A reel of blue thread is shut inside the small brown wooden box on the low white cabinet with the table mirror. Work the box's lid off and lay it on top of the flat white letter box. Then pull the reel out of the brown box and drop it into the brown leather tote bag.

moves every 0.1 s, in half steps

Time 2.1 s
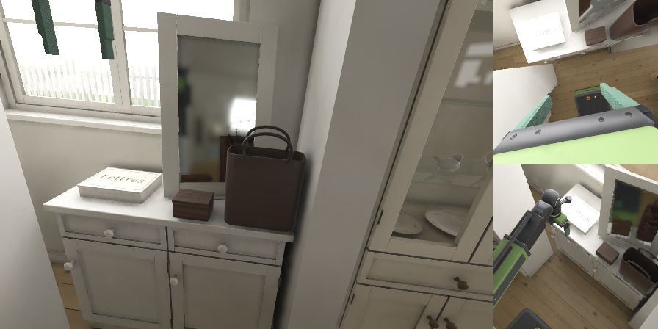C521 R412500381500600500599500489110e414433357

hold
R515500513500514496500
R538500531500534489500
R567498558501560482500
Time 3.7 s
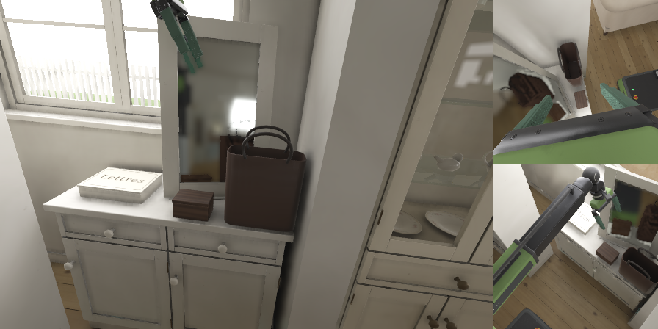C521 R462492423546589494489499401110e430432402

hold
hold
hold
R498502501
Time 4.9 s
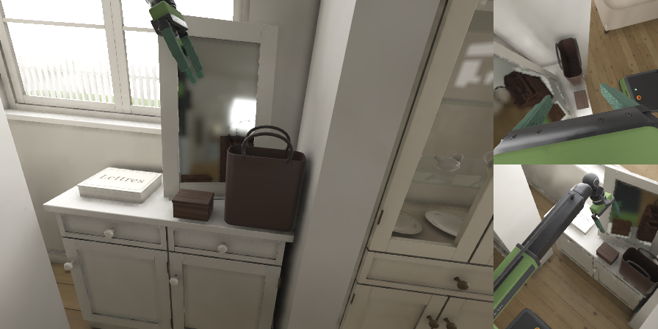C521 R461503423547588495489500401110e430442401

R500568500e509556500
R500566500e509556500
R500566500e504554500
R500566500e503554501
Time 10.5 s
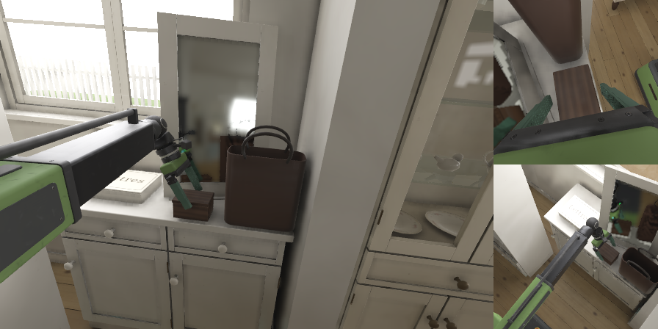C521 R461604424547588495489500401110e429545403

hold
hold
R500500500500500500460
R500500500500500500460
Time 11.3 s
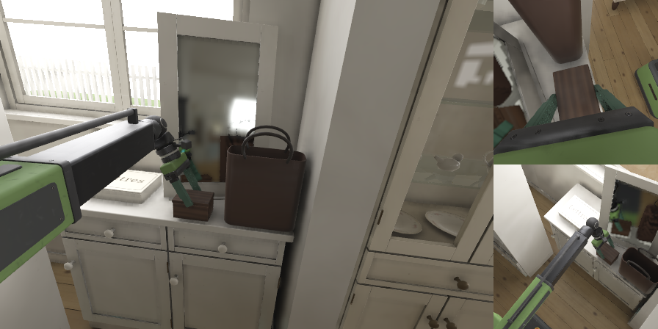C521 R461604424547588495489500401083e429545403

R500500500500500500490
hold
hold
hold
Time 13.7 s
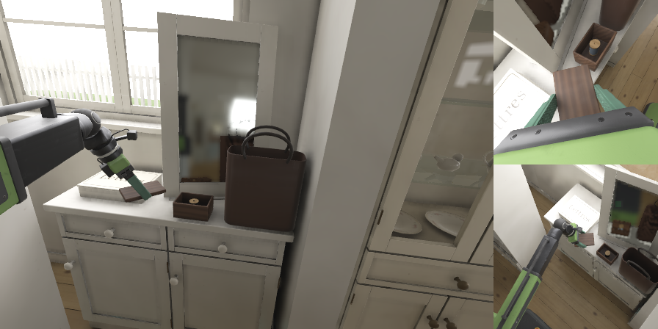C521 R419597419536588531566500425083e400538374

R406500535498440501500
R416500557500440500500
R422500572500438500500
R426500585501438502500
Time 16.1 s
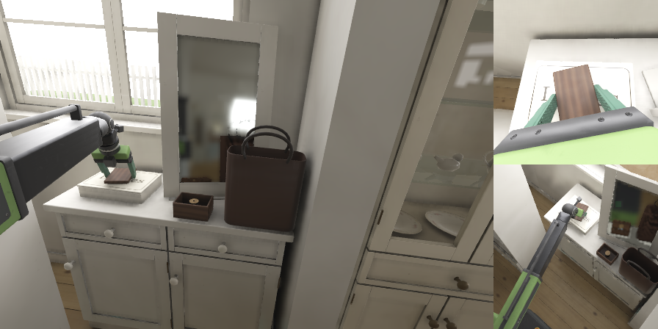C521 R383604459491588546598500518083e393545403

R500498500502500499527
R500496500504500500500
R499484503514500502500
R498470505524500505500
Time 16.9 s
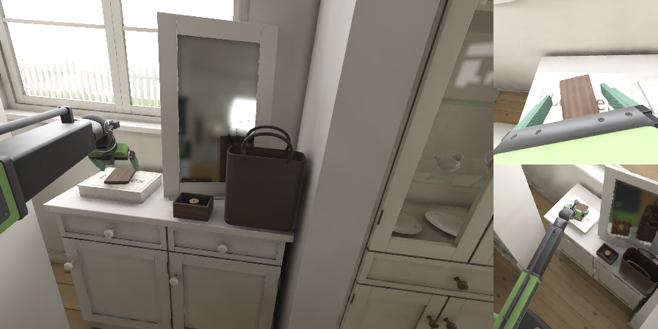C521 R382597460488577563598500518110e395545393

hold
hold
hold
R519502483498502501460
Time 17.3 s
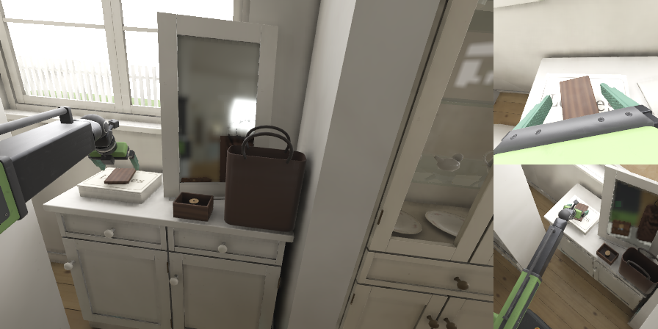C521 R382596460488576564598500518110e395545392

R540504463498504501460
R567506440496508502460
R581506425496510500465
R593508418496510500500
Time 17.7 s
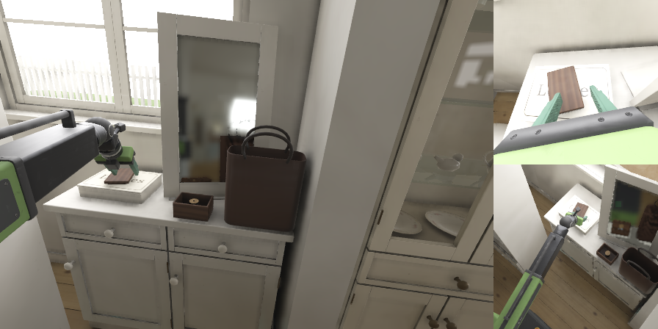C521 R394597449491577563599500513059e402545384

R596508416495512498500
R600510419493512499500
R602510424493512499500
R610510436493512499500
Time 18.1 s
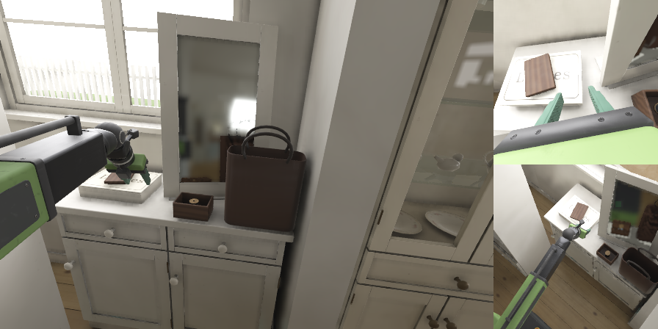C521 R411598435495579561600501507058e414545371

R614510447493512499500
R621508462494512501500
R623508472494512501500
R625508482494512501500
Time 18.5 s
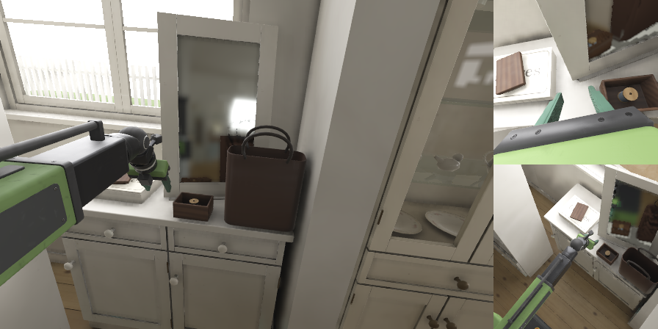C521 R432599429499581559600501500058e430545365

R626508488493514499500
R621508492495512498500
R612506492495512498500
R593506494496508500500
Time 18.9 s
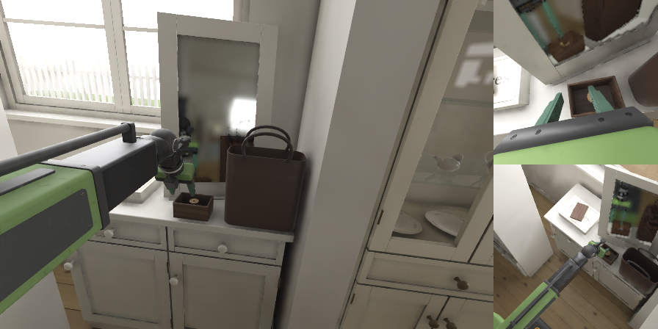C521 R453601427504583556600501493058e445545365

R572504494497506499500
R542502497
hold
R504500500500502500500
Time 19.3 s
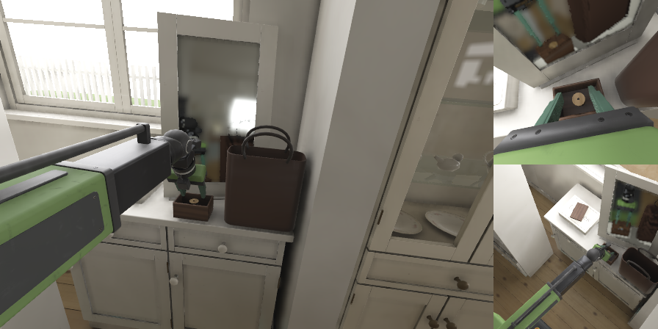C521 R460601426505583555600500491058e453545365

hold
hold
R500502500
R500512500e500512500
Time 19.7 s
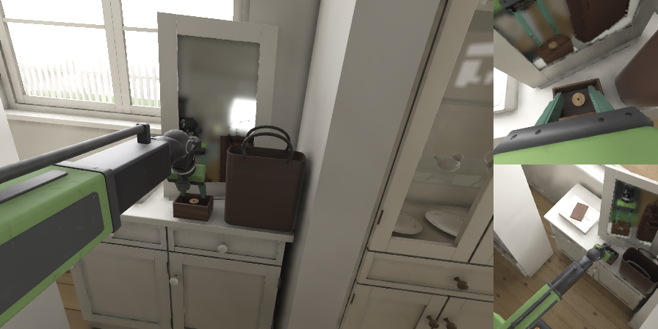C521 R460601427505583555600501490058e453545365

R500528500e500528500
R500544500e500542500
R500552500e500552500
R500548500e500548500
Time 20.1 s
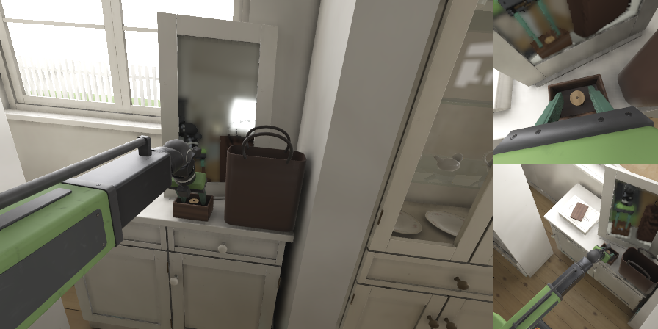C521 R460609427505583555600501490058e453551365

R500534500e500532500
hold
hold
hold
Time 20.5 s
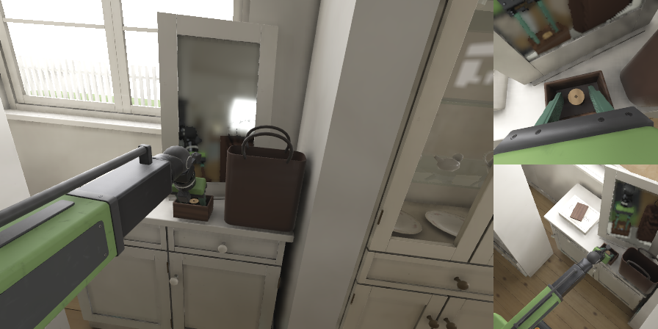C521 R460612427505583555600501490058e453556365

R500498500500500500460
R500500500500500500460
R500500500500500500460
R500500500500500500462
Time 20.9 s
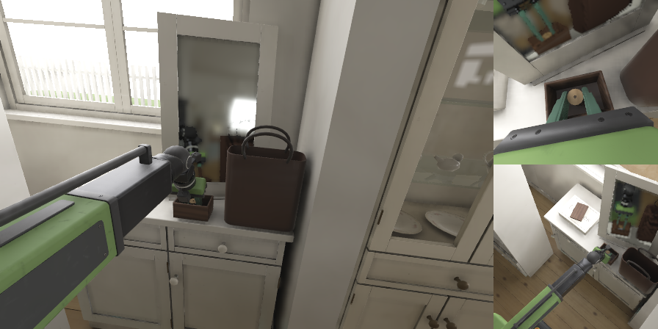C521 R460612427505583555600501490031e453556365

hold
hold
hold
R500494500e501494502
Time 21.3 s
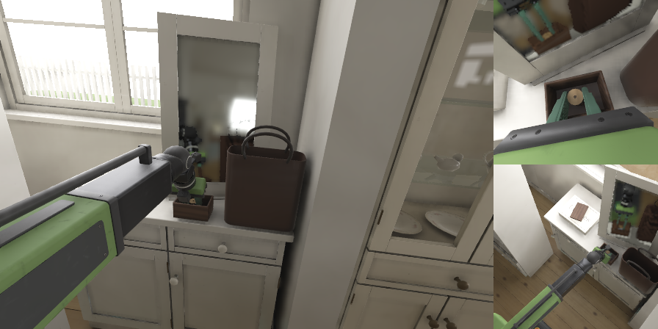C521 R460612427505583555600501490031e453556365

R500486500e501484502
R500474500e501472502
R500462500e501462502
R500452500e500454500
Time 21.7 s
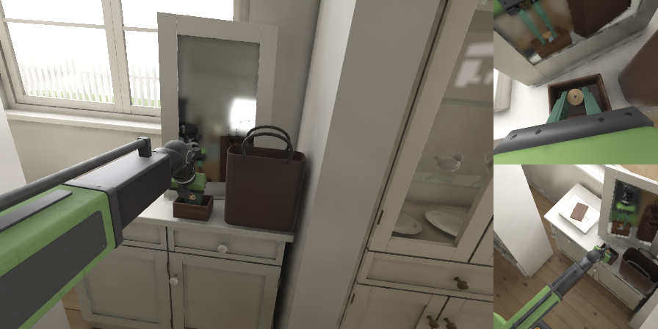C521 R460607427505583555600501490031e453552365

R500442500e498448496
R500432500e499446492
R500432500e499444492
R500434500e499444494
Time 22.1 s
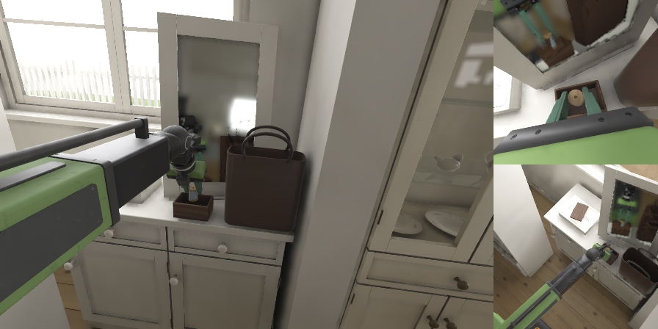C521 R460596426505582556600501490032e452542364

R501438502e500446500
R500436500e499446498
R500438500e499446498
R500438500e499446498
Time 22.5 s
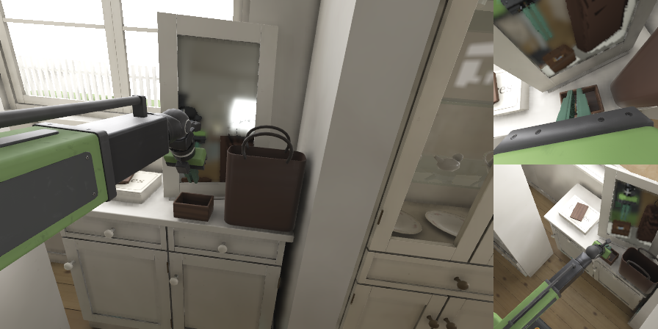C521 R460586426505582556600501490001e452532364

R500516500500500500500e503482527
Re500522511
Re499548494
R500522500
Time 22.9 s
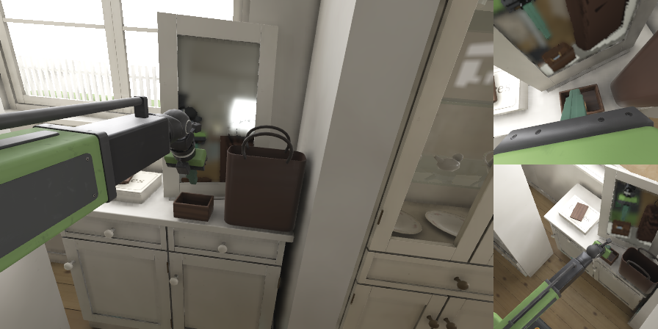C521 R460589427505583556600501490000e452533365

hold
R499508498494500501540
R497524493478498501540
R493540488466498502540
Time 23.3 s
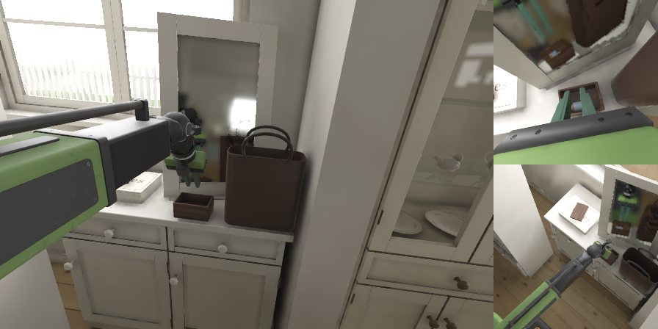C521 R460592426504586551600500491028e452534366

R491544484458496503529
R490542483453498503500
R491536480453496503500
R493526484460498503500
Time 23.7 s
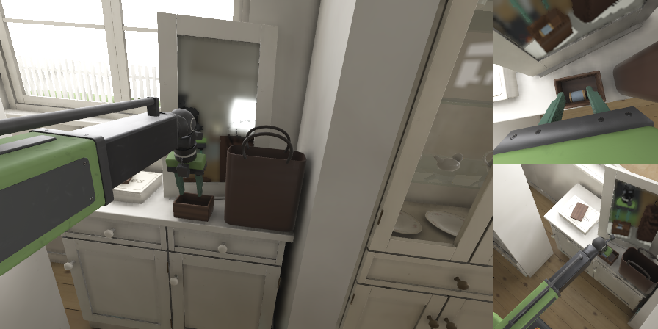C521 R459599423502596526600500493050e453534379

hold
hold
hold
hold
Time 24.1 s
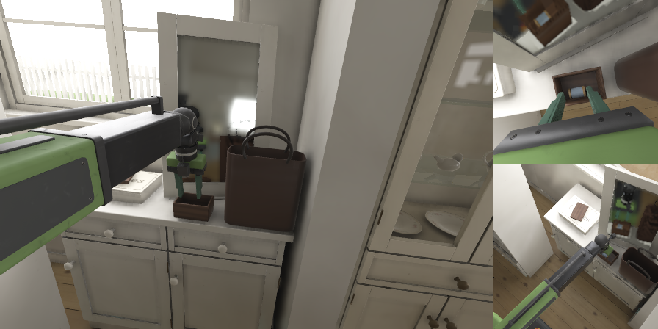C521 R458600422502598519600500493050e453534384

hold
hold
R500504500
R500516500e501516502
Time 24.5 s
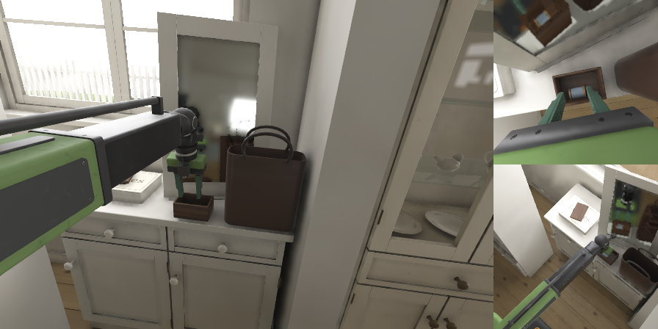C521 R458600422502598519600500493050e453535384

R500534500e501534502
R500552500e502546504
R500562500e500554504
R500562500e502556504
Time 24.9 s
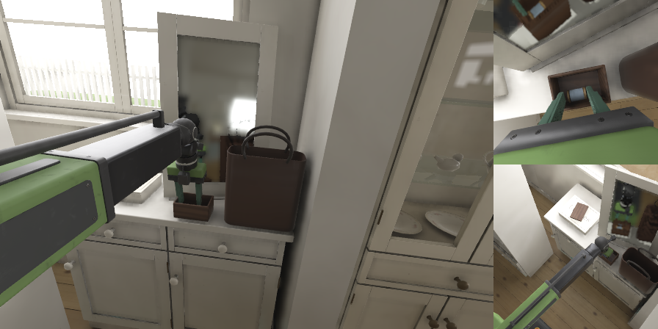C521 R458609422501598519600500493050e453542385

R500552500e500552500
R500534500e500534500
hold
hold
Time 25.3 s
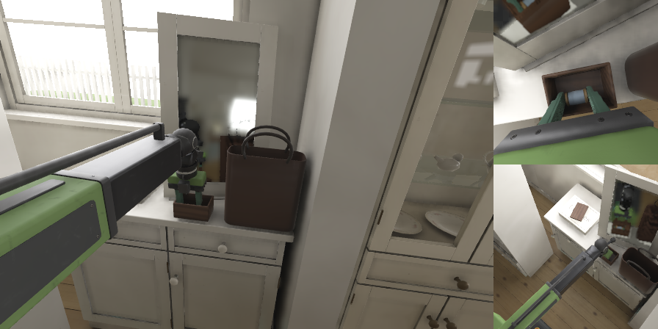C521 R458614422502598519600500493050e453549384

hold
R500500500500500500460
R500500500500500500460
R500500500500500500490
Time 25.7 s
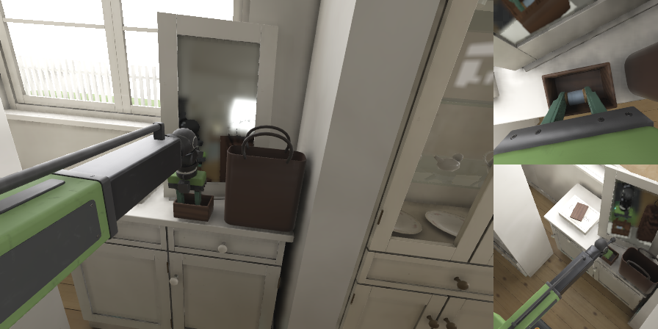C521 R458614422502598519600500493043e453548384

R500500500500500500490
R500500500500500500490
hold
hold
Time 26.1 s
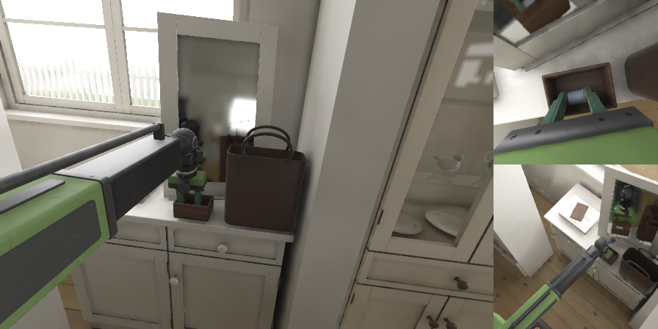C521 R458614422502598519600500493043e453548384

hold
hold
hold
R500494500e501494502
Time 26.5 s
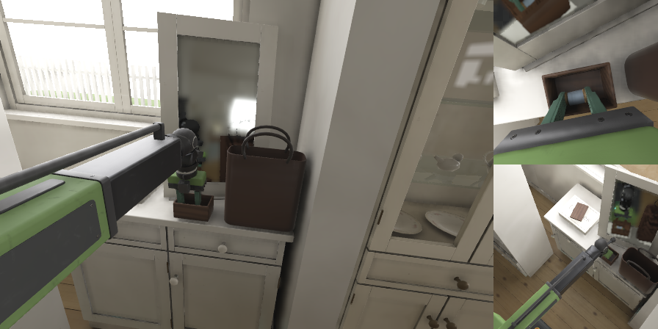C521 R458614422502598519600500493043e453548384

R500484500e501484502
R500470500e501470502
R500458500e501458502
R500446500e500452500
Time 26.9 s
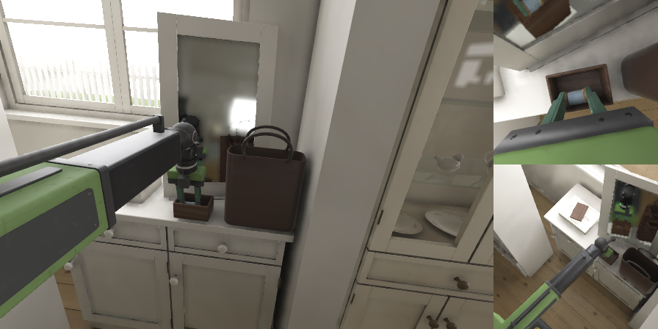C521 R458609422502598519600500493043e453544384

R500436500e500446496
R500432500e500444496
R500432500e500444496
R500432500e501444497
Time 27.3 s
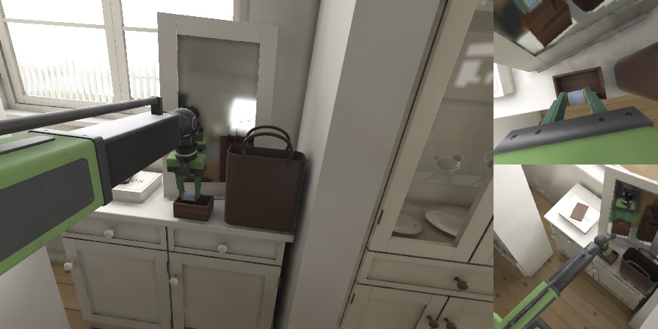C521 R458600422502598520600500493043e453535384

R500432500e500446500
R500434500e500446500
R500434500e501446502
R500432500e500446500
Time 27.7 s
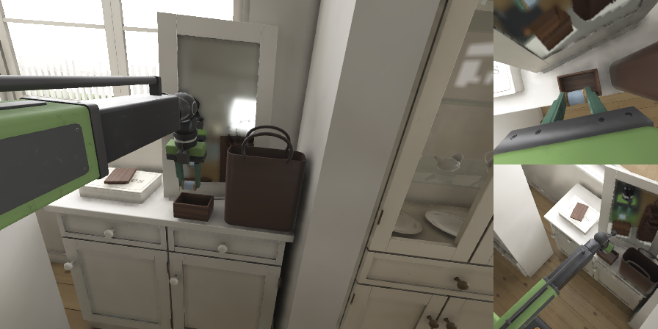C521 R458589422502598520600500493043e453525383

R500432500e500446500
R500432500e500446500
R498434501e501446502
R498434501e501446502
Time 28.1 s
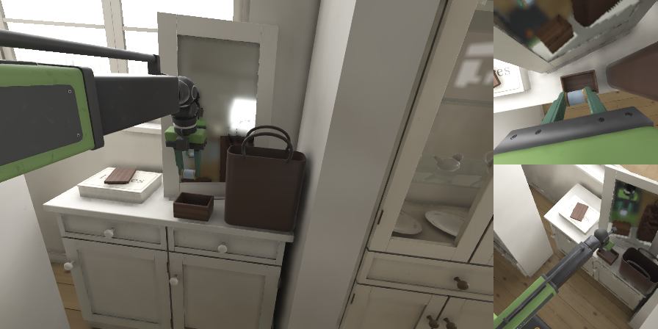C521 R458579422502598520600500493043e453515383

R500432500e501446502
R500434500e503446501
R500434500e503446501
R500434500e501446502
